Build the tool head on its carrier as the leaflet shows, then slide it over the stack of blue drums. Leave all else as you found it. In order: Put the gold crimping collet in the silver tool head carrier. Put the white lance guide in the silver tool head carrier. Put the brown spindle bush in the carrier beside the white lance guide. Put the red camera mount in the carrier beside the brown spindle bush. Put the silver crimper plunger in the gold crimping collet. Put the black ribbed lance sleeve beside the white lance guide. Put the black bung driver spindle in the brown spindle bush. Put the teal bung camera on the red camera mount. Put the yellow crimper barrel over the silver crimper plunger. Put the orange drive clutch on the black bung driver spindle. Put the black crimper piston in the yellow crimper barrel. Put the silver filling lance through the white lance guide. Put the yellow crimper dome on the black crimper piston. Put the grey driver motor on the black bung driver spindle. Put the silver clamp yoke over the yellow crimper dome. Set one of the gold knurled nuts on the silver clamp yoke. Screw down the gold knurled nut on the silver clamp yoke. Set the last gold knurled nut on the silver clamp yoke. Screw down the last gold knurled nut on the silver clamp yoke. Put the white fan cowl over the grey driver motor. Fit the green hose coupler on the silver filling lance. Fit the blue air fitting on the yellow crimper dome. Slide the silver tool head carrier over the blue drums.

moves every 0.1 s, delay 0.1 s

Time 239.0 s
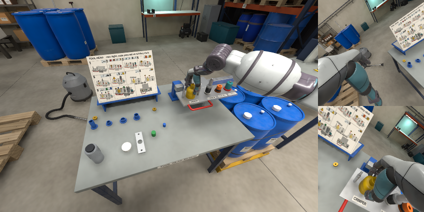C544 R551606399500600496473504596051t521522653i534592654m509592654e645562302 L337553316500600500525500403119t521514652i530370654m506370654e333554192 E486544

hold
hold
R501503500
R501502500e501496500
R501502501
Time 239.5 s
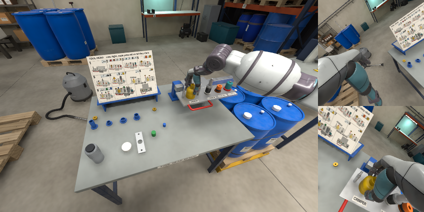C544 R551606399500600495473505596051t521521653i534592654m509592654e645562302 L337553316500600500525500403119t521514652i530370654m506370654e333554192 E486544

R500502501
hold
R499502501
R499502500
R499502499
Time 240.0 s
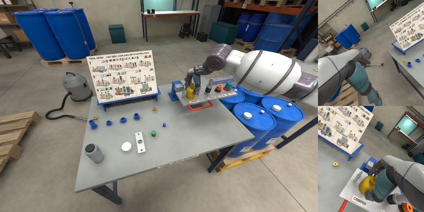C544 R550606399501600495473505596051t521521653i534592654m509592654e645561302 L337553316500600500525500403119t521514652i530370654m506370654e333554192 E486544

hold
R500502498
R501502498
R501502499
R502502501
hold
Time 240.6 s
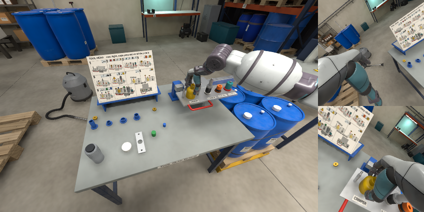C544 R551606399500600495473505596051t521521653i534592654m509592654e645560301 L337553316500600500525500403119t521514652i530370654m506370654e333554192 E486544

R501502502
R500502502
R499502501
R499502500
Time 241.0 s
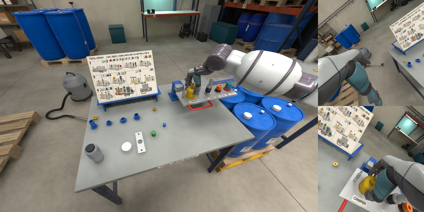C544 R551606399501600495473505596051t521521653i534592654m509592654e645561302 L337553316500600500525500403119t521514652i530370654m506370654e333554192 E486544

R499503500
R500504500
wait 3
R499500500
R499496500
R500493500t503522497i497489498
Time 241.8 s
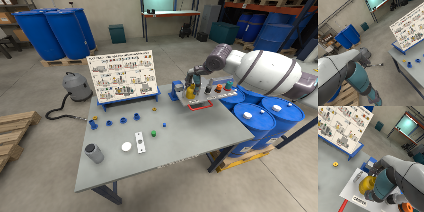C544 R551606399501600495473505596051t521521653i534592654m509592654e645561301 L337553316500600500525500403119t521514652i530370654m506370654e333554192 E486544

R500491500
hold
R500497500
hold
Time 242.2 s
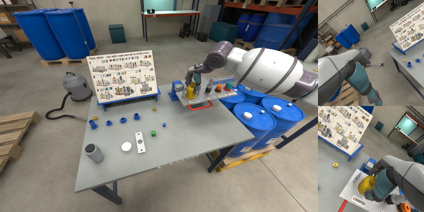C544 R551603399501600495473505596051t522521653i533592654m509592654e645560302 L337553316500600500525500403119t521514652i530370654m506370654e333554192 E486544

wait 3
R500501500
R500504500499500499500t501522496m501491498
R500507500
R500508500
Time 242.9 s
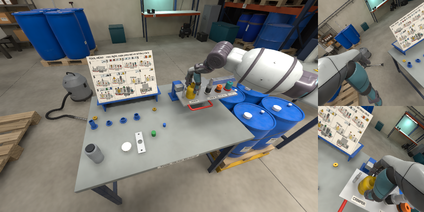C544 R551605399501600494473506596051t522521653i533592654m509592655e644560302 L337553316500600500525500403119t521514652i530370654m506370654e333554192 E486544

R500505500
hold
hold
hold
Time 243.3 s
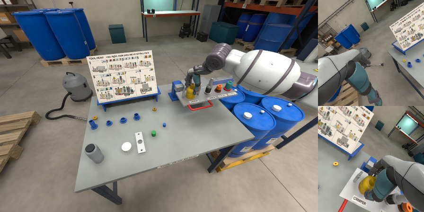C544 R551606399501600494473506596052t522521653i533592655m509592655e644561302 L337553316500600500525500403119t521514652i530370654m506370654e333554192 E486544

Rt500511498i499494499m500495499
R500500500t500501500i500500501m500499500
Rt500499500i500501500m500501500
hold
Rt500500499i500501500m500501500
R500499500t500499500i500501500m500501500
R500494500t500496500i500505500m500505500
R500488500t500493500i500508499m500510499
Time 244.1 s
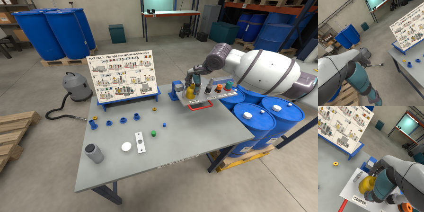C544 R551605399501600494473506596056t522518653i533595655m509595655e644561302 L337553316500600500525500403119t521514652i530370654m506370654e333554192 E486544

R500482500t500492500i500510500m500511500
R500478500t500491500i500511500m500510500
R500475500t500490500i500511500m500510500
R500476500e499491503
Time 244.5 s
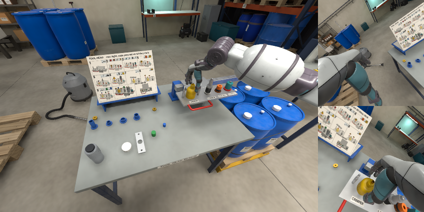C544 R551599399501600494473506596076t522510653i533606655m509606655e644559303 L337553316500600500525500403119t521514652i530370654m506370654e333554192 E486544

R499478499e499491503
R497482498e499493503
R489492493
R479499487500499500500
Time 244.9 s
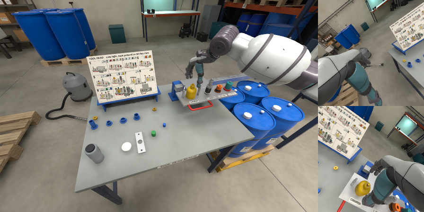C544 R550590399501600494473506596090t522503653i533613654m509613654e644556304 L337554316500600500525500403119t521514652i530370654m506370654e333554192 E486544

R467506479500498500500
R459508474
R455510471500498500500
R454510471501498500500e483508515
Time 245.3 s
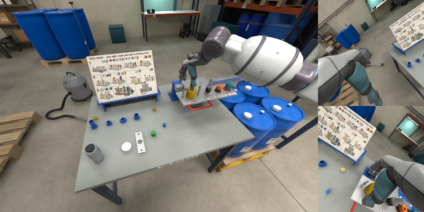C544 R535591389501600495471505596090t522503653i533613654m509613654e638560309 L337553316500600500525500403119t521514652i530370654m506370654e333554192 E486544

R455511471501498500500
R455510471
R454511471500498500500
R454511471500498501500e472512519
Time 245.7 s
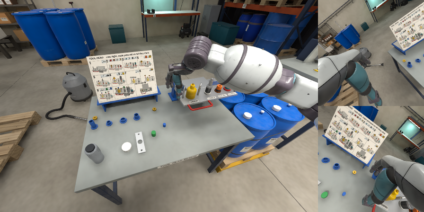C544 R518595378501600496469504595090t522503653i533613654m509613654e631563315 L337554316500600500525500403119t521514652i530370654m506370654e333554192 E486544

R455511471500498501500e470511519
R455510471500498500500e467512519
R454510471500498500500e463514519
R454511470500498500500e463515518
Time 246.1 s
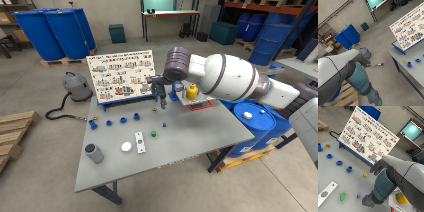C544 R495600364501600497466503594090t522503653i533613654m509613654e614570325 L337554316500600500525500403119t521514652i530370654m506370654e333554192 E486544

R455512470500498500500e460515517
R455510471501498500500e458513516
R454510471501498500500e455513515
R454511471500498500500e454514513
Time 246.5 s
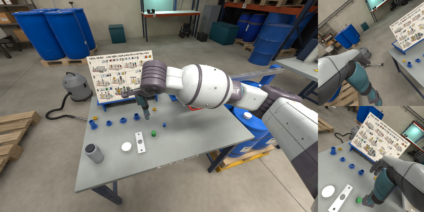C544 R478604353501600497464503593090t522503653i533613654m509613654e601575330 L337554316500600500525500403119t521514652i530370654m506370654e333554192 E486544

R454510471500498500500e452513512
R455510471501498500500e452511510
R455510470501498501500
R455510471501498501500
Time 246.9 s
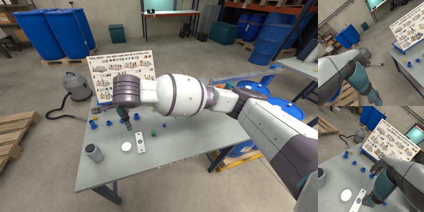C544 R458609341501600498462502592090t522503653i533613654m509613654e580580336 L337554316500600499525499403119t521514652i530370654m506370654e333554192 E486544

R455510470501498500500e449511502
R454510470500498500500e448508500
R454510471500498500500e449508498
R455511472501498501500e451508495
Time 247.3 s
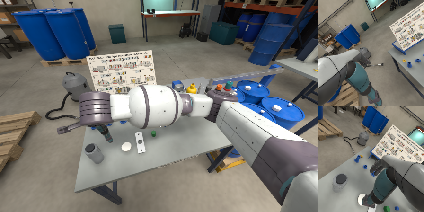C544 R436614327501600499459502591090t522503653i533613654m509613654e552585336 L337554316500600499525500403119t521514652i530370654m506370654e333554192 E486544

R461510475501498501500e458507494
R469509479e466506493
R481509487
R491507494500499501500
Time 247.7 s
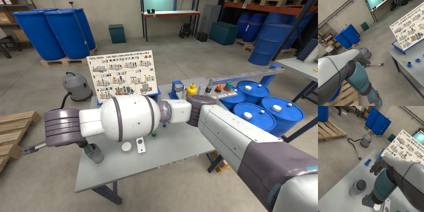C544 R421618317500600499457501590090t522503653i533613654m509613654e537588334 L337554316500600500525500403119t521514652i530370654m506370654e333554192 E486544

R497504498
hold
hold
hold
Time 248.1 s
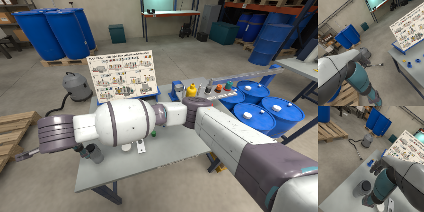C544 R419620316500600499456500590090t522503653i533613654m509613654e536589333 L337554316500600500525500403119t521514652i530370654m506370654e333554192 E486544

hold
hold
R499509501t500503500i500498500m500498500
R499519501t500506500i500494500m500495500
R499528501
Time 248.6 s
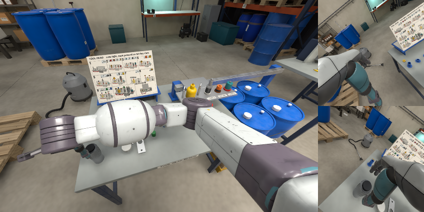C544 R419622316500600499456500590088t522504653i533612654m509612654e537589333 L337554316500600500525500403119t521514652i530370654m506370654e333554192 E486544

R500530501t500505500i500494500m500495500e505511496
R500526500t500505500i500494500m500495500
R500518500t499505500i500494500m500495500
R500509499t499505500i500495500m500495500
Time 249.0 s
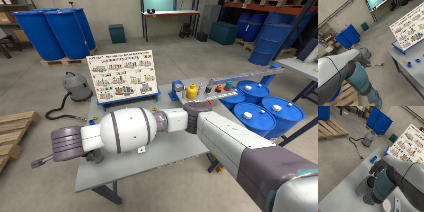C544 R419633316500600499456500590073t522511653i533604654m509605654e539594331 L337553316500600500525500403119t521514652i530370654m506370654e333554192 E486544

Rt500505500i500495500m500495500
Rt500504500i500495500m500495500
Rt500504500i500495500m500495500
Rt500504500i500495500m500495500
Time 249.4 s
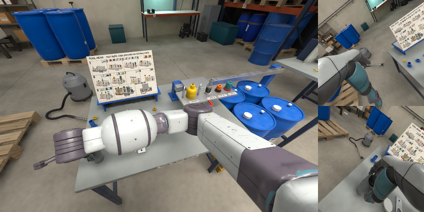C544 R419635316500600500456500590060t521517653i533597654m509598654e539595330 L337553316500600500525500403119t521514652i530370654m506370654e333554192 E486544

Rt500504500i500495500m500495500
Rt500504500i500495500m500495500
Rt500504500i500496500m500495500
Rt500504500i500501500m500495500
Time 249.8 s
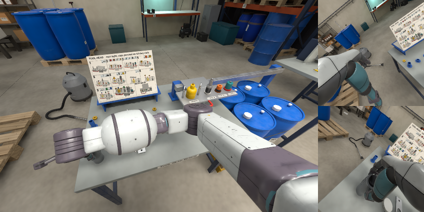C544 R419635316500600500456500590051t521521653i533592655m509592654e539595330 L337553316500600500525500403119t521514652i530370654m506370654e333554192 E486544

R500500500t500499500i500499500m501500500
Rt501509499i500494499m500496499
Rt501521496i499488498m500491497
Rt502529493i499485497m499486495
hold
Rt503529493i498484497m500485496
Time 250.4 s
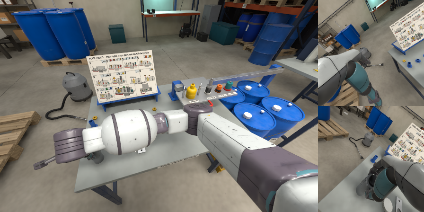C544 R419635316500600500456500590046t521524653i534591654m509591654e539595330 L337553316500600500525500403119t521514652i530370654m506370654e333554192 E486544

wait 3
R500497500
R500494500
R500489500
R500483500
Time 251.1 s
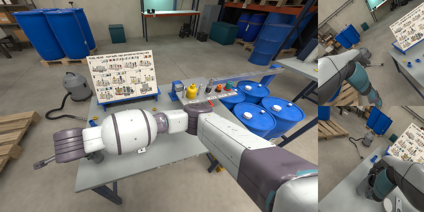C544 R419634316500600499456500590046t522524653i534590655m509590654e539595330 L337553316500600500525500403119t521514652i530370654m506370654e333554192 E486544

R500478499e496489504
R500478500e495488505
R500485500
hold
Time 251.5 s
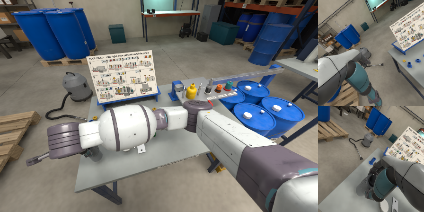C544 R419627316499600500456500590046t522524653i534590655m509590654e538592332 L337553316500600500525500403119t521514652i530370654m506370654e333554192 E486544

hold
hold
R502487501
R506476503
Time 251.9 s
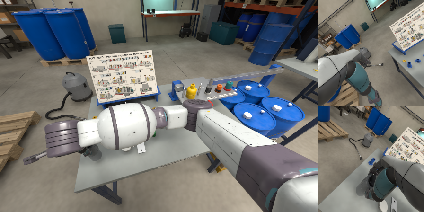C544 R419624316500600499456500590046t522524653i534590655m509590654e538591332 L337553316500600500525500403119t521514652i530370654m506370654e333554192 E486544

R517467509501501500500e512484509
R529466514e525470516
R538467520500502500500e538462519
R543472523e545470513
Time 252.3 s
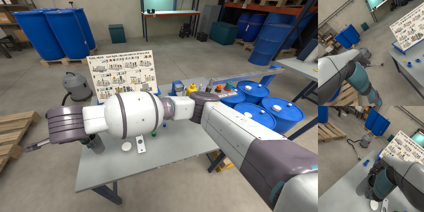C544 R428612321499600501457499590046t522524653i534590655m509590654e544584336 L337553316500600500524500403119t521514652i530370654m506370654e333554192 E486544

R546477524499501499500e549481507
R547481524499501499500e551486503
R547482525500502499500e552488500
R548483525e553487497
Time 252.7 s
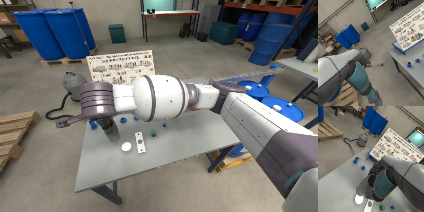C544 R450603332499600500459500591046t522524653i534590655m509590654e570574339 L337554316500600500524500403119t521514652i530370654m506370654e333554191 E486544

R548484525500501500500e554488493
R547484525500501500500e553487491
R547483524500502499500e551486489
R546482525e550485487
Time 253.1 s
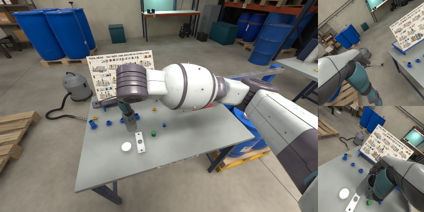C544 R470597343500600500461500592046t522524653i534590655m509590654e592569335 L337554316500600500524500403119t521514652i530370654m506370654e333554191 E486544

R546483525500501500500e550485484
R546482524500501500500e549484482
R547481524500502500500e546488479
R546480525e541492478
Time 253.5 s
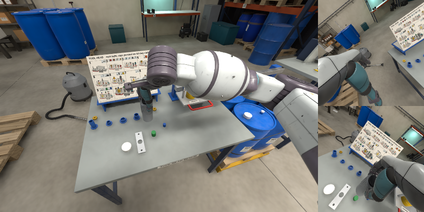C544 R488590352500600500462500593046t522524653i534590655m509590654e609564330 L337553316500600500524500403119t521514652i530370654m506370654e333554191 E486544

R546482525e539492477
R546481525500501500500e538488476
R546480525500502500500e535485476
R545480524e531484477
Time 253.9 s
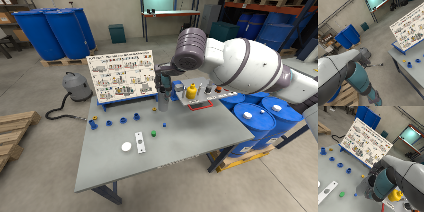C544 R508583363499600500464500593046t522524653i534590655m509590654e626560319 L337554316500600500524500403119t521514652i530370654m506370654e333554191 E486544

R545480524500502499500e531485477
R546479525e528486477
R545480525500501500500e524487478
R545480525500502500500e522488479
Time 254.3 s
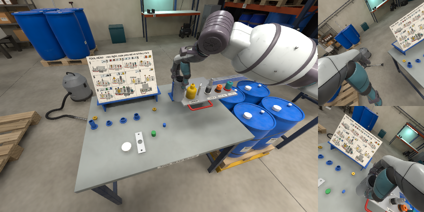C544 R528575374500600500466500594046t522524653i534590655m509590654e639554309 L337554316500600500524500403119t521514652i530370654m506370654e333554191 E486544

R545479525e520489480
R546479524e516489482
R546480524501501500500e514490483
R546481525501502500500e513491484
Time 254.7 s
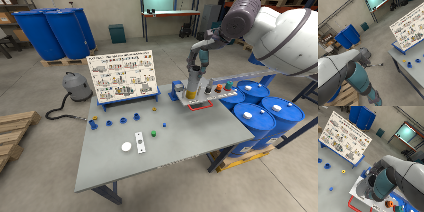C544 R550567386500600500467500595046t522524653i534590655m509590654e649548299 L337554316500600500524500403119t521514652i530370654m506370654e333554191 E486544

R546483525e511493487
R546484525500502500500e509494489
R547487525e507495491
R547488526501501500500e506495491
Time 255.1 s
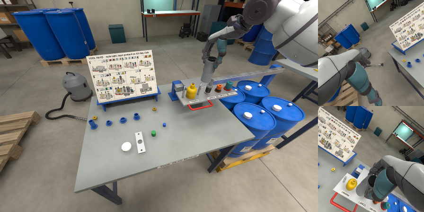C544 R570560396499600499470500595046t522524653i534590655m509590654e653545293 L337553316500600500525500403119t521514652i530370654m506370654e333554191 E486544

R548496526e506498491
R548500526501502500500e504499494
R545511524e504501494
R540520522501502499500e504502494
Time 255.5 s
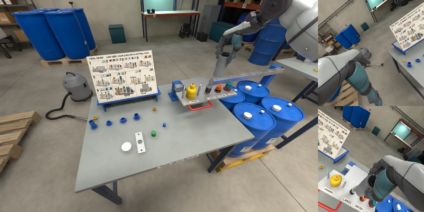C544 R590562407499600500471500596046t522524653i534590655m509590654e655545291 L337554316500600500524500403119t521514652i530370654m506370654e333554192 E486544

R531531517e504505493
R520536510e504506493
R509531504500501500500e504504493
R502521501
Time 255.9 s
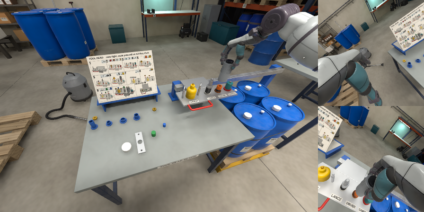C544 R600575413500600500473500596046t522524653i534590655m509590654e656547288 L337554316500600500525500403119t521514652i530370654m506370654e333554191 E486544

R499508500
hold
hold
hold
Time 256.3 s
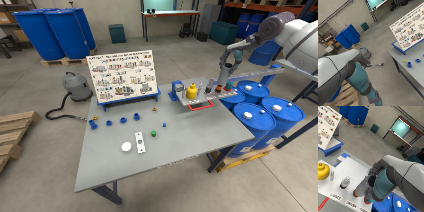C544 R600579413500600500473500596046t522524653i534590655m509590654e657547287 L337553316500600500525500403119t521514652i530370654m506370654e333554192 E486544

hold
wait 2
R499497498
hold
hold
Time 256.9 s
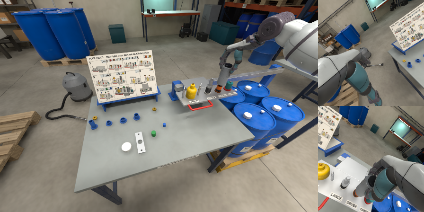C544 R600579412500600500473500596046t522524653i534590655m509590654e657547287 L337553316500600500525500403119t521514652i530370654m506370654e333554192 E486544

hold
R499507499
R499517499
R499523499
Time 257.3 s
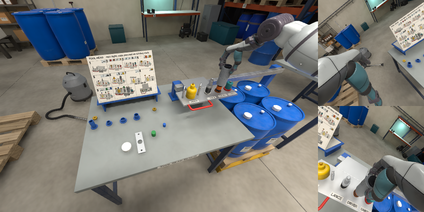C544 R600583412500600500473500596046t522524653i534590655m509590654e657548287 L337553316500600500525500403119t521514652i530370654m506370654e333554192 E486544

R499522499501500500500
R499519498
R500515499
R500511499
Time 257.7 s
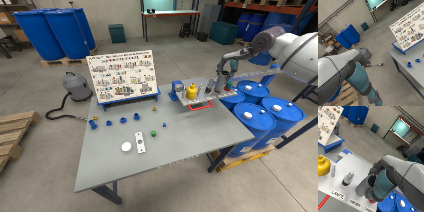C544 R600592412500600500473500596046t522524653i534590655m509590654e658550285 L337553316500600500525500403119t521514652i530370654m506370654e333554192 E486544

R500508500
R499504499
R499501499
hold
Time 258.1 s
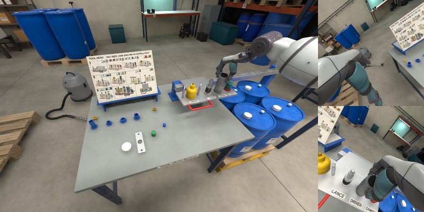C544 R600594412500600501473499596046t522524653i534590655m509590654e658550285 L337553316500600500525500403119t521514652i530370654m506370654e333554192 E486544

hold
Rt500515497i499492498m500493498
Rt501500500i500499500m500499500
Rt500499500i500501500m500501500
R500500500
Rt501500500i500501500m500501500
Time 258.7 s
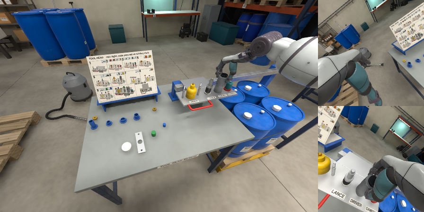C544 R600594412500600501473499596050t522522653i534591655m509592655e658550285 L337553316500600500525500403119t521514652i530370654m506370654e333554192 E486544

R500499500t500499500i500501500
R500493500t500496500i500505500m500505500
R500485500t500492500i499509500m500509500
R500472500t500491500i500511500m500511500
R500462499
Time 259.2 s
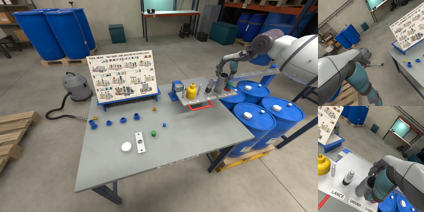C544 R600591412500600501473499596059t522518653i534597655m509597655e658550285 L337553316500600500525500403119t521514652i530370654m506370654e333554192 E486544

R500461500e498490505
R500468500i500501500m500501500e497492506
R500482500
R500495500
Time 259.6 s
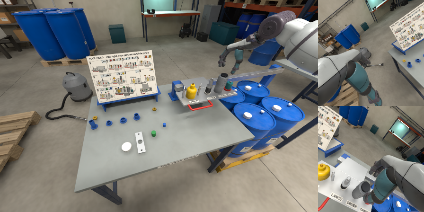C544 R600576412500600501473499596072t522512653i534604655m509604655e657547287 L337554316500600500525500403119t521514652i530370654m506370654e333554192 E486544

hold
hold
hold
hold
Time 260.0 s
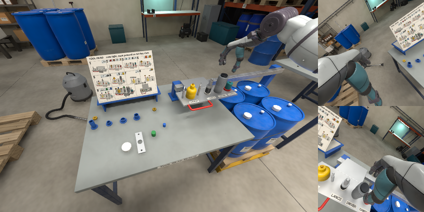C544 R600575412500600500473500596073t522511653i534604655m509604655e657547288 L337554316500600500525500403119t521514652i530370654m506370654e333554192 E486544

Ri499501500m500499500
Rt500494501i497508501m499485495
Rt500485501i494516501m498463477
Rt500482500i491520498m499456455
Rt500482498i493512498m501469451
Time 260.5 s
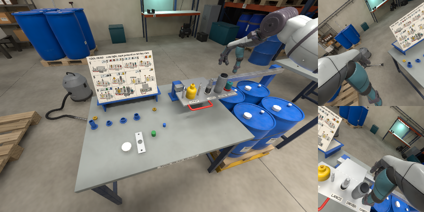C544 R600575412500600500473500596076t521500654i529617656m507575639e657547288 L337554316500600500525500403119t521514652i530370654m506370654e333554192 E486544

Ri494509498
hold
Rm500499493
Rm500500495
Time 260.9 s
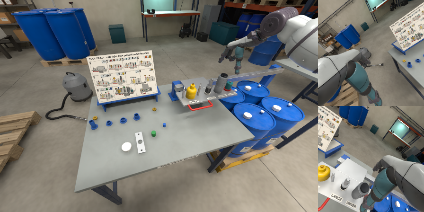C544 R600575412500600500473500596085t521487652i522629653m509554598e657547288 L337554316500600500525500403119t521514652i530370654m506370654e333554192 E486544

R496500498500499500500t500507501i500497501
R490500493500496500500t500511501i500494501
R480502486500493500500t500513501i500491501
R470506479500490500500t500506500i500491500
